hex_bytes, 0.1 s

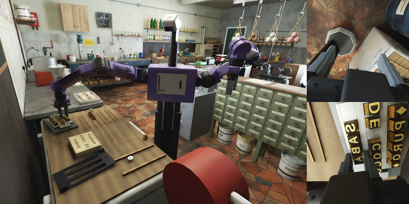R -601 506 1014, -1 100 0, -69 0 -72, 27. L 400 224 791, 0 100 -1, -57 -1 -82, 94. Base. Camera 562, 1 36 93, 100 -3 0

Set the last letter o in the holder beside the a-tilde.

8117F9768800800800B60800800800800800800000800800800
